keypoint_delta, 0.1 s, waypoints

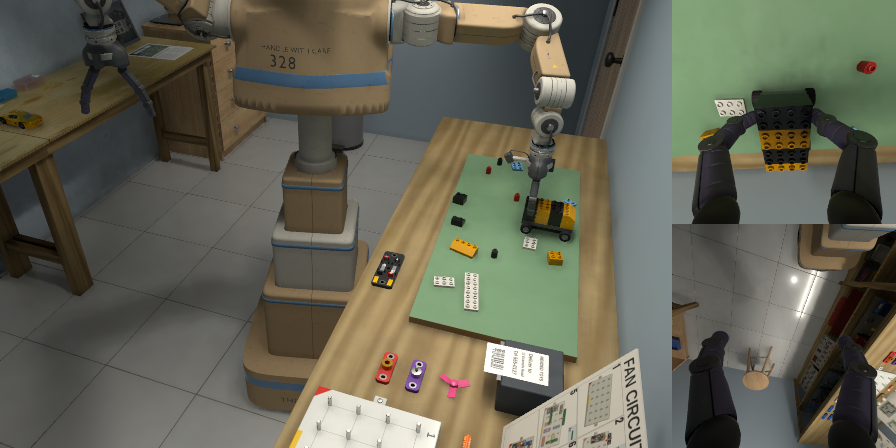R -471 489 1148, 0 100 0, 99 0 -11, 126, tips 0 -74 146, 0 74 147. L 520 802 1262, 4 100 -1, 36 -1 93, 56, tips 0 37 145, 0 -36 146. Base. Camera 892, 0 57 82, 100 0 0

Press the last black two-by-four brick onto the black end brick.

R501499500500500499500501499 L501503500494499486504499514t500482496i500525493 B500500500
